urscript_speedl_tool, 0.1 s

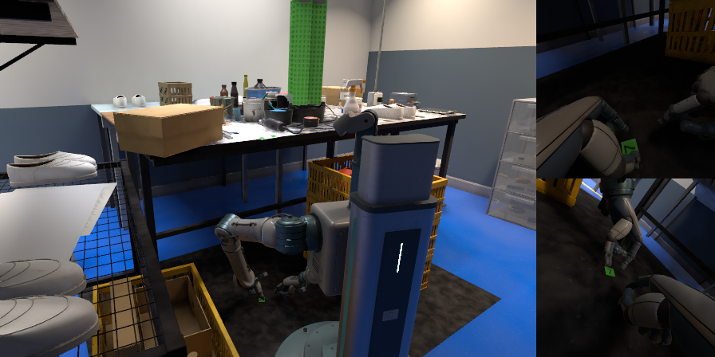R 107 1059 1349, -10 99 7, -82 -12 55, 0, tips 33 78 95, 29 110 115, 6 29 74, -8 26 69, -19 29 64. L -16 1049 1353, 45 89 4, 21 -6 -98, 15, tips 15 -24 122, 15 -71 123, 6 -37 87, -8 -31 78, -18 -33 70. Camera 1083, 0 32 95, 100 -1 0

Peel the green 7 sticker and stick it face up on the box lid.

speedl(in_tool([0.000, 0.000, 0.000, 0.00, 0.00, 0.00]), a=5) # right
rq_move(255) # right
set_thumb([0.000, 0.000, 0.000]) # right
set_index([0.000, 0.000, 0.000]) # right
set_middle([0.000, 0.000, 0.000]) # right
set_ring([0.000, 0.000, 0.000]) # right
set_little([0.000, 0.000, 0.000]) # right
speedl(in_tool([-0.021, -0.009, 0.011, 0.18, 0.03, 0.08]), a=5) # left
rq_move(226) # left
set_thumb([-0.003, -0.048, -0.006]) # left
set_index([-0.001, 0.046, -0.002]) # left
set_middle([0.000, 0.000, 0.000]) # left
set_ring([0.000, 0.000, 0.000]) # left
set_little([0.000, 0.000, 0.000]) # left
